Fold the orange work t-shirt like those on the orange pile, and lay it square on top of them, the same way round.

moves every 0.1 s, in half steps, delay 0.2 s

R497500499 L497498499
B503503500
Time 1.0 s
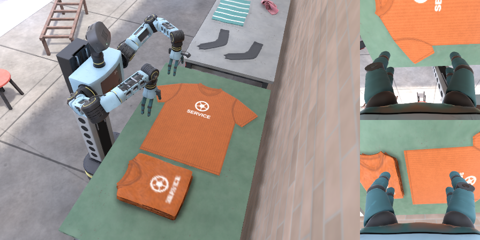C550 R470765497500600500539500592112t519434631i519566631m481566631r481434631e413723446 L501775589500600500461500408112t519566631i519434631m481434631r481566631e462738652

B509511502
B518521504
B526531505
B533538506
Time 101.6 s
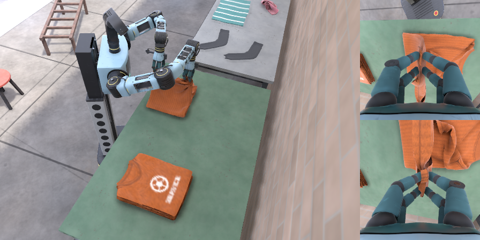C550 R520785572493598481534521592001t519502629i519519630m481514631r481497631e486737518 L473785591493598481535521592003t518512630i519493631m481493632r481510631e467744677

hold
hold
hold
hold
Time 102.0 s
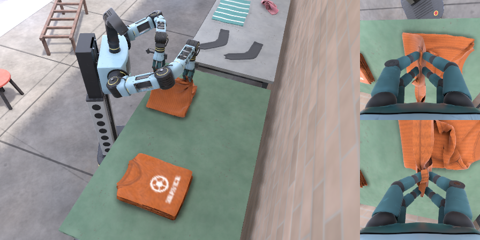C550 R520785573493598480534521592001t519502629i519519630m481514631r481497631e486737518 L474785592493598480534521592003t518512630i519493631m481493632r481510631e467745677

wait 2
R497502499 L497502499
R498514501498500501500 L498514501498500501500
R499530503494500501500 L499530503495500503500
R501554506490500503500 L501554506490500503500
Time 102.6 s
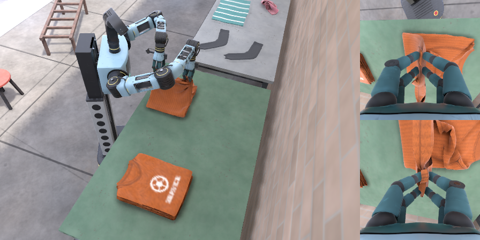C550 R520785573493598480534521592001t519502629i519519630m481514631r481497631e486737518 L474786592493598480534521592003t518512630i519493631m481493632r481510631e467745677

R503574510489500504500 L503572510487500505500
R503586512487500505500 L503586512486498504500
R503588512484500505500 L502588511486500504500
R501578509486500504500 L501576509488500503500
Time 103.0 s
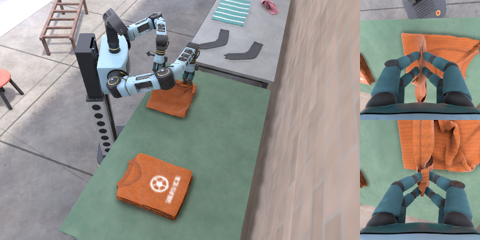C550 R521794574491597476534526590001t519502629i519519630m481514631r481497631e488742522 L474795593491596475534526590003t518512629i519493631m481493632r481510631e465752681

R501560506490500503500e503530533 L500560507490500503500e483532522
R499538503494498501500e500512523 L499536503
Re500508512 L498518501
hold
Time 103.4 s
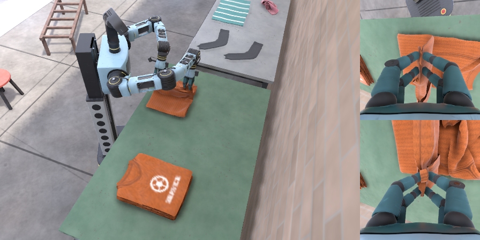C550 R522807576488594469533534588001t518502629i519519630m481514631r481497631e488748528 L475807594488594469533533588003t518511629i519493631m481493632r481510631e462759685

hold
hold
hold
B502504500
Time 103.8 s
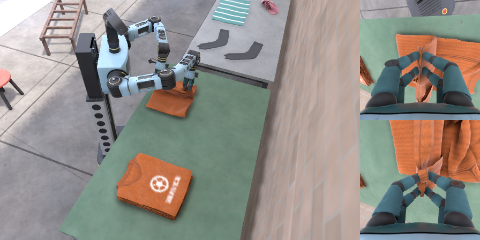C550 R522808576488594468533534588001t518502629i519519630m481514631r481497631e489748528 L475808594488594468533534588003t518511629i519493631m481493632r481510631e462759685

B507515500
L499500503498500501500 B514529500
B518537500
B518536500
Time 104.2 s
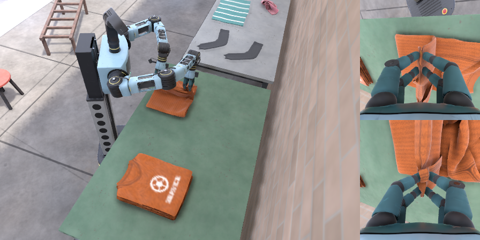C550 R523808579488594469533533588001t518502629i519520630m481514631r481497631e491748535 L476808597489594469533533589003t518511629i519493631m481493632r481510631e465759692

L498498501 B514527500
B506513500
hold
hold
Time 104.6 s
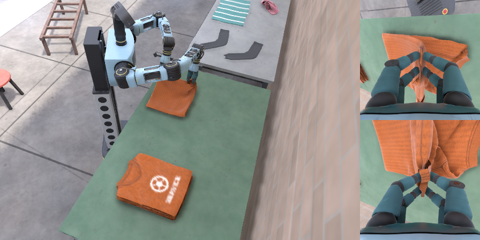C550 R529808596488594467533535588001t518503629i519520630m481514631r481497631e496748546 L483808614488594467532535588003t518511629i519493631m481493632r481510631e469759704

Rt500524482
hold
hold
hold
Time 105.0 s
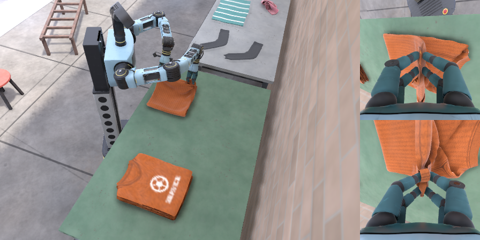C550 R528808593488594468533534588001t518503628i519520630m481514631r481497631e495748546 L481808612488594468533534588003t518511629i519493631m481493632r481510631e469759704

hold
hold
hold
hold
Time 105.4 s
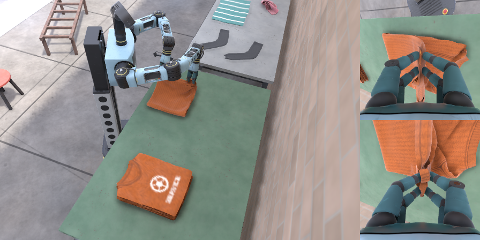C550 R528808594488594468532534588001t518503628i519520630m481514631r481497631e495748546 L482808612488594468532534588003t518511629i519493631m481493632r481510631e469759704

hold
hold
hold
hold
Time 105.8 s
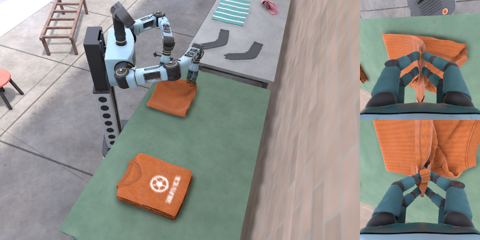C550 R528808594488594468532534588001t518503628i519520630m481514631r481497631e495748546 L482808612488594468533534588003t518511629i519493631m481493632r481510631e469759704

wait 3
R499510503 L500510504498500501500
R501522509498500501500 L502522511497500502500
R506538518496500500500 L506540518492500502500
R508550525494500501500 L508554525490500503500
R510560529492500502500 L511564531490500503500
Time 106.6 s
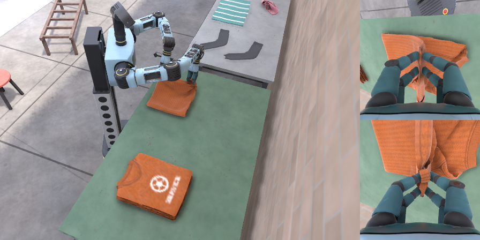C550 R529811595488594467532535588001t518503628i519520630m481514631r481497631e495750549 L482811614487593466532536587003t518511629i519493631m481493632r481510631e467761705

R511564531492500502500 L512568532490500503500
R511566531494500501500 L511568531488500503500i500541465
R510564529494500501500 L510568529488500503500
R510556524 L508558525490498503500
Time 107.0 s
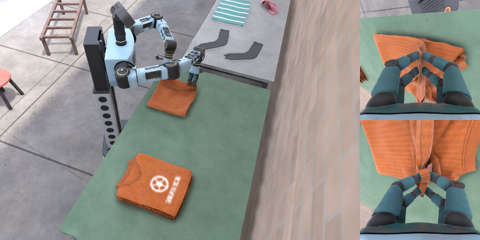C550 R531821600486592463532540586001t518503628i519520630m481514631r481497631e494758560 L484822619485591461532542585002t518511629i519493631m481493632r481510631e462767710

R507542519496500500500 L505546520494500501500
R502526511 L503528512
hold
hold
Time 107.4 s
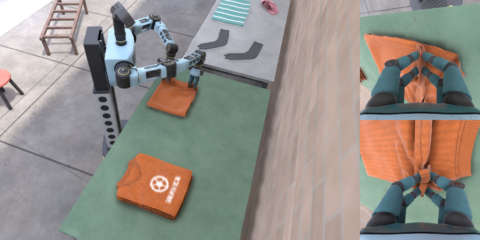C550 R533829604484591461532542585001t518503628i519520630m481514631r481497631e489765571 L486830622484588456531547583002t518511629i519492631m481493632r481510631e458771712

hold
hold
hold
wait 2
R497498495
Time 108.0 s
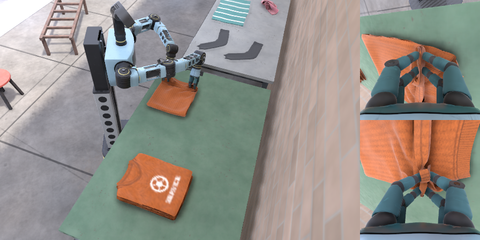C550 R533830604485591460532542585001t518503628i519520630m481514631r481497631e489765572 L486831623484588456531547583002t518511629i519492631m481493632r481510631e458771712

hold
hold
hold
hold
hold
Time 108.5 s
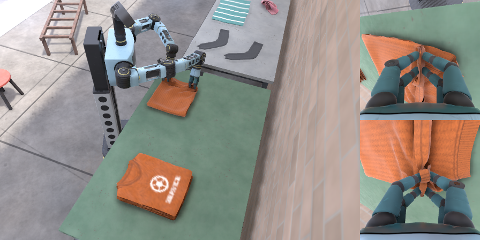C550 R533830604485591460532542585001t518503628i519520630m481514631r481497631e489765571 L486831623484588456531547583003t518511629i519492631m481493632r481510631e458771712

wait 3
Ri500459474r500539465 Li500541466
Rt501513490i500467483m500468480r500528477 Lt500482490i500531477m500531476r500468477
Rt501488500i500490496m500493495r500500495 Lt500503499i500503494m500503494r500495494
Rt500469503i500510501m500515500r500474500 Lt500519502i500479500m500478499r500519500
Rt500470503i500516501m500521501r500470500 Lt500523502i500474500m500474499r500525500
Rt500473501i500518502m500522502r500472501 Lt500520502i500474501m500473501r500525501
Rt500488500i500509501m500511501r500487500 Lt500507500i500487500m500488500r500512500
Rt500496500r500496500 Li500496500m500497500r500503500
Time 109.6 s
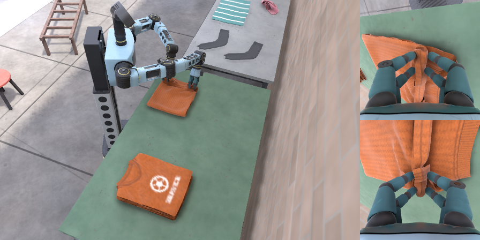C550 R533830604485591460532542585038t518474631i519528631m481527631r481474631e489765571 L486831623484588456531547583040t518530631i519474631m481474631r481527631e458771712

Rt500501500 Li500501500
R496498498r500501500 L499498498500498500500t500496500i500507500m500507500r500493500
Rm500499500 Lt500499500i500501500m500501500r500500501
R497496499502498499500 L500498500i500499500r500501500
hold
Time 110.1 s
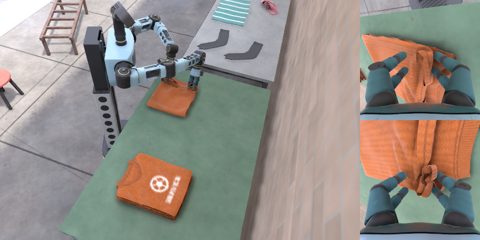C550 R533830604485591460532542585051t518467631i519534631m481534631r481466631e489765571 L486831623484588456531547583047t518532631i519469631m481469631r481531631e458771713

R498496501503500498500 L499498503502500499500r500501500
R498496501503500498500 L499498503
R500496507505500497500 L502496508506500499500
R503494512510500497500 L503498512510500497500
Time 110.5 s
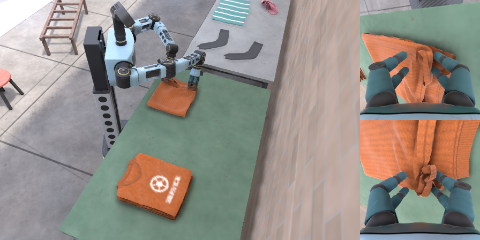C550 R533829605486591461531541585051t518467631i519534631m481533631r481467631e489765571 L486831623484589456530547583049t518533631i519467631m481468631r481533631e457771713

R506494518513500495500 L507498519513500495500
R507494524517500493500 L508498525516500495500e504482500
R508494525518500494500 L510496529519500493500
R509492527519500493500 L510494529519500493500
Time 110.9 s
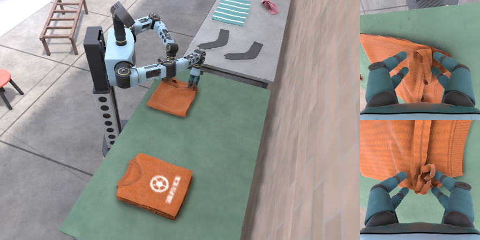C550 R534829607488593466532536587051t518467631i519534631m481533631r481467631e490764570 L487830626486591461531542585049t518533631i519467631m481467631r481533631e457769713

R508488530519500493500 L510490529521500492500
R507484528521500492500 L509484527523500491500
R506480522521500492500 L506476522524500490500
R503472510521500492500e521474456 L503470512524500490500
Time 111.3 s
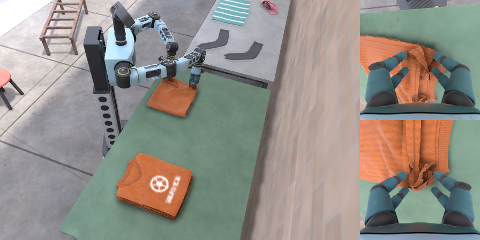C550 R536828613491597476533526591051t518467631i519534631m481533631r481467631e490762569 L489830631489595471532531589049t518533631i519467631m481467631r481533631e458766713

R499456498521500492500e522460439 L499454498525500492500
R495440487521500492500 L496438489524500493500
R491430480519500493500 L493424481524500493500
R489424477518500494500 L491420477521500492500
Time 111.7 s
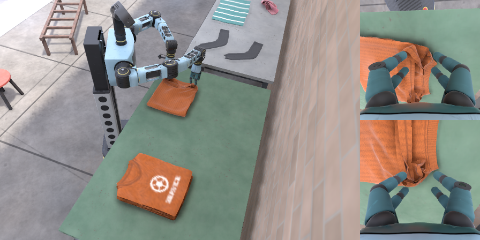C550 R537823615496599487534514593051t518467631i519534631m481533631r481467631e494757559 L490824634494599484534517593049t518533631i519467631m481467631r481533631e462762710

R488426475514500496500 L489422474518500494500
R488430475512500497500 L489428477513500495500
R489442477 L490440478510500497500
R491456480506500499500 L492454482508500498500
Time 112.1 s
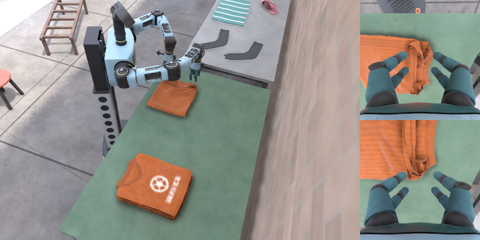C550 R535811612500600496534504594051t518467631i519534631m481533631r481467631e496750547 L489811630498600495534505594049t518533631i519467631m481467631r481533631e467756705

R494472485 L495470487
hold
hold
R497496499
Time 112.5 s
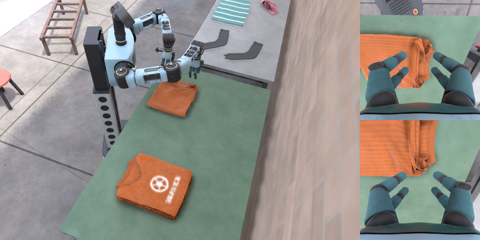C550 R534804609501600500534500594051t518467631i519534631m481533631r481467631e496747543 L488804628500600499534501594049t518533631i519467631m481467631r481533631e470753702

hold
R497498499
L496500498
hold
R499500498
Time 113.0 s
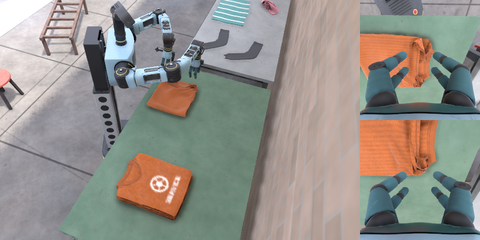C550 R534804609500600500534500594051t518467631i519534631m481533631r481467631e496747543 L488804628500600499534501594049t518533631i519467631m481467631r481533631e470753702

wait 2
B499498500
B495489500
B489477500
B483465500
B479456500
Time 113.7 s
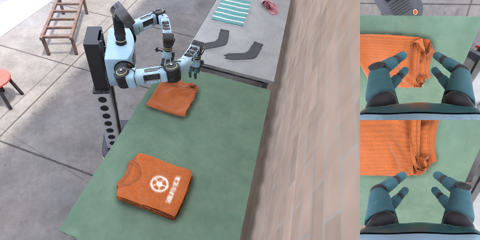C550 R534804607500600499534501594051t518467631i519534631m481533631r481467631e494747537 L487804626499600499534501594049t518533631i519467631m481467631r481533631e468752697

R496498493 B476449500
B474445500
B474445501
B476448501
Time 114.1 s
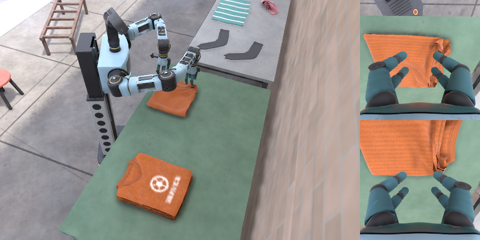C550 R526804585500600500534500594051t518467631i519534631m481533631r481467631e486747516 L479804604500600499534501594049t518533631i519467631m481467631r481533631e460752675

B479454500
B482464500
B488475500
L500500507500500500500 B494488500
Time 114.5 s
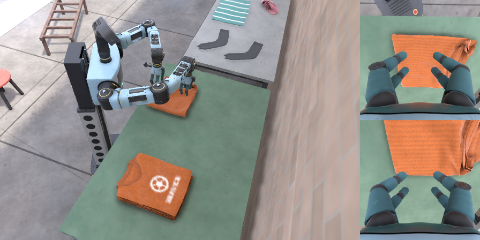C550 R517804563500600500534500594051t518467631i519534631m481533631r481467631e478748496 L471804581500600500534500594049t518533631i519467631m481467631r481533631e452753655

hold
hold
hold
hold
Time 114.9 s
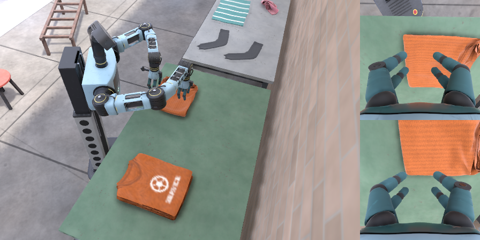C550 R516804559500600500534500594051t518467631i519534631m481533631r481467631e477748493 L469804577500600500534500594049t518533631i519467631m481467631r481533631e451753651

hold
hold
hold
R497504495502500499500t500502500i500497500m500498500r500502500 L497504495502500499500t500498500i500502500m500502500r500498500
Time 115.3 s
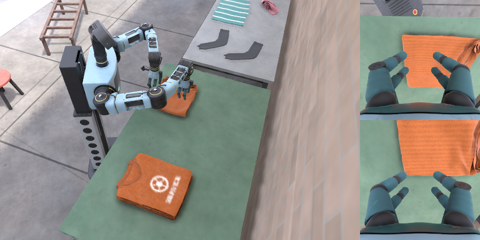C550 R515804558500600500534500594051t518467631i519534631m481533631r481467631e477748492 L469804577500600500534500594049t518533631i519467631m481467631r481533631e451752651

R495510487503500498500t500505500i500495500m500495500r500505500 L492510486503500498500t500495500i500505500m500505500r500495500
R490518476508500498500t500505500i500495500m500495500 L488518475508500498500
R490526467511500496500t500505500i500495500m500495500r500505500 L484526468511500496500t500495500i500505500m500505500r500495500
R488536459514500496500i500495499m500495499r500505499 L481536460515500494500i500505499m500505499r500494499
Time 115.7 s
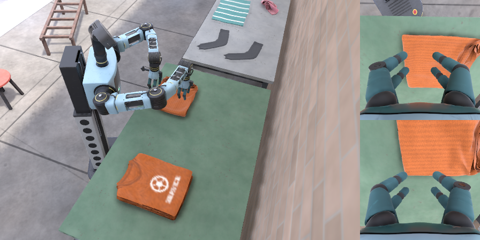C550 R515805558501600501534499594045t518470631i519531631m481530631r481469631e477748489 L468805576500600501534499594044t518530631i519470631m481470631r481530631e453753649

R484542452516500495500t500510498i500483496m500484496r500516497 L477542453517500493500t500489498i500517496m500516496r500483496
R483546447518500494500t500503499i500494499m500495499r500504499 L474546448517502493500t500496499i500506499m500506499r500494499
R482546446519500493500t500498501i500503501m500503501r500497501 L473546446517502493500t500502501i500497501m500497501r500503501
R483542450518500494500 L476544451515502494500r500508502
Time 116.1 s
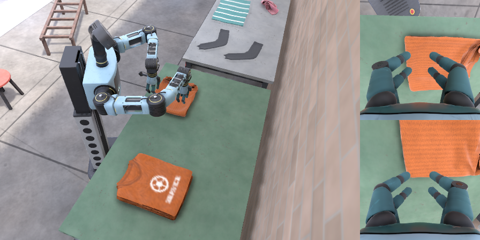C550 R514811552504600509534491594026t518478630i519520630m481520629r481479630e476752477 L466811570503600509534490594025t518521630i519480629m481480629r481519629e460754639

R483536459514500496500t500497501r500496501 L478538457513500495500
R486530469511500498500 L484530468511500496500
R491522477508500498500i500501500 L487522478
R494512485 L492512486505500497500
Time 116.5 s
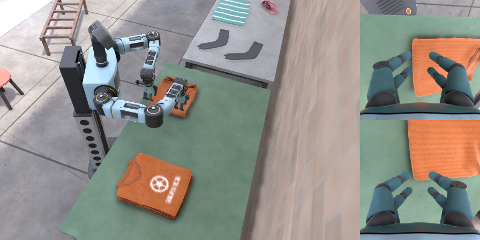C550 R511818544507598518534481592036t518474631i519526631m481525631r481475631e473756465 L462818562506598518534481592035t518526631i519475631m481475631r481525631e465756627

hold
R497500499
hold
hold
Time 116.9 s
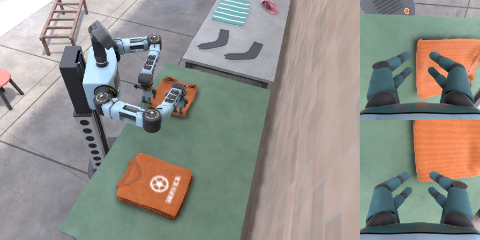C550 R510820541508597521533478592036t518474631i519526631m481526631r481475631e472757462 L461820560508597521534477591035t518526631i519474631m481474631r481526631e466756623

hold
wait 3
R499508505e502500503 L498510504
R500520507e504500511 L499522505
R499538510e507512512 L501538509
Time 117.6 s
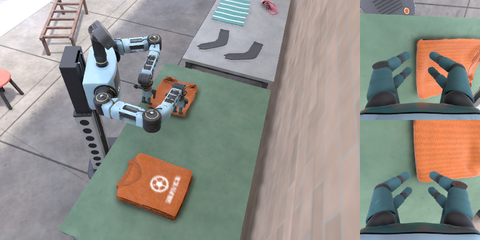C550 R510820542508597521533478592037t518474631i519526631m481526631r481475631e472757462 L461820560508597521534477591035t518526631i519474631m481474631r481526631e466756623

R498550513500502500500e508520514 L503550512
R499556514 L502556515e496524509
R499558514 L502558515e497524511
R500550512 L501552513e498516508
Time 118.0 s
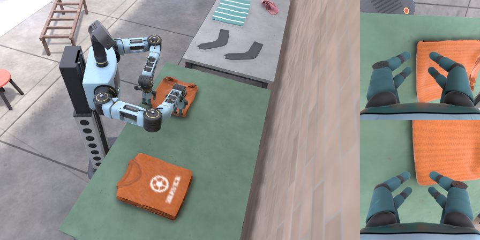C550 R511826543508598521534478591037t518474631i519526631m481526631r481474631e473759465 L461826561508597521534477591035t518526631i519474631m481474631r481526631e465760624

R499540510 L502542511498502501500e497518506
R499526505 L500524507
hold
R498504501 L497504502500500500500
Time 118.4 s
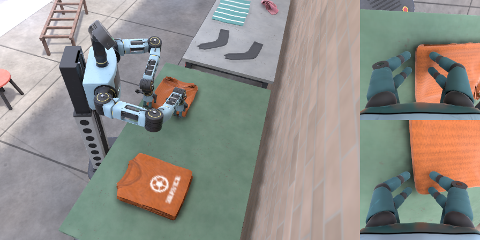C550 R511834545508598521534478591037t518474631i519526631m481526631r481474631e474762467 L462835563508597521534478591035t518526631i519474631m481474631r481526631e465762625

L498500501
hold
hold
hold
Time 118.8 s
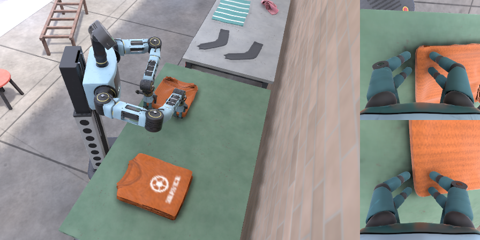C550 R511836545508597521534478591037t518474631i519526631m481526631r481474631e474762467 L462836563507598521534478591035t518526631i519474631m481474631r481526631e465763625

hold
R498500501 L498502501
R498502501
R498504501 L498504501
R498504501 L498504501
R498504501 L498506501
R498504501
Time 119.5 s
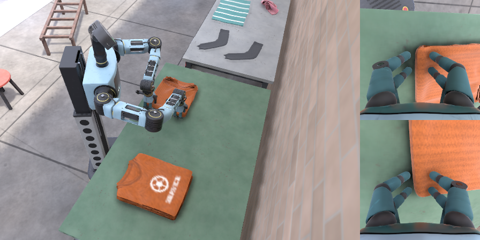C550 R511836545508597521534478591037t518474631i519526631m481526631r481474631e474763467 L462836564507597521534478591035t518526631i519474631m481474631r481526631e465763625

R498504501 L498504501
R499504503 L498504501
L499504503
R498502501 L499504503
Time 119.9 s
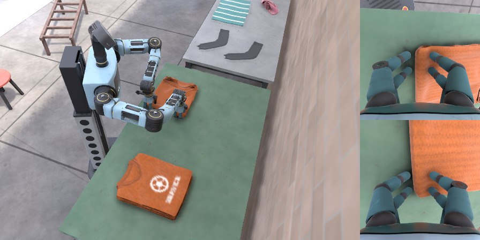C550 R511837546508597521534478591037t518474631i519526631m481526631r481474631e474763468 L462837564507597521534478591035t518526631i519474631m481474631r481526631e465763625

R498502501 L499504503
L498504501
hold
hold
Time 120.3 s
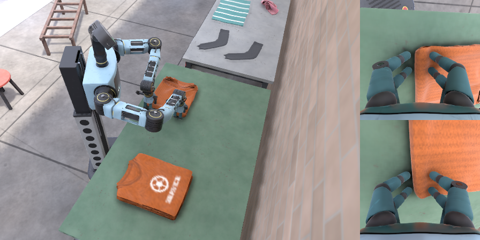C550 R511838546508597521534478591036t518474631i519526631m481526631r481474631e474763468 L462838564507597521534478591035t518526631i519474631m481474631r481526631e465764626

R498500501t500506500i500495500m500495500r500504500 L498504501t500494500i500504501m500504501r500495500
R498502501
Rt500506500i500495500m500495500r500504500 Lt500494500i500505500m500504500r500495500
R498502501t500506500i500495500m500495500r500504500 Lt500494500i500505500m500505500r500495500
Rt500506500i500494500m500495500r500504501 Lt500494500i500506500m500505500r500495500
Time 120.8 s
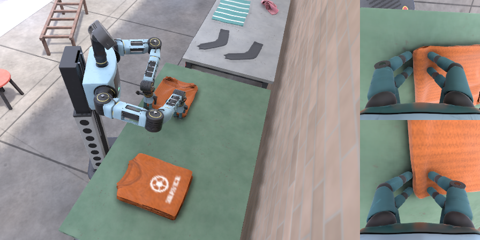C550 R511838546508597521534478591027t518479631i519522631m481522631r481478631e474764468 L462838564507598521534478591027t518521632i519478631m481478631r481522631e465764626

R498502501t500506500i500494500m500494500r500504501 Lt500493499i500505500m500505500r500495500
Rt500506500i500494500m500494500r500505500 Lt500493499i500505500m500505500r500494500
Rt500506499i500494499m500494499r500506499 Lt500493499i500506500m500505500r500494500
Rt500506499i500493499m500493499r500506499 L497504499t500499500i500506500m500505500r500494500
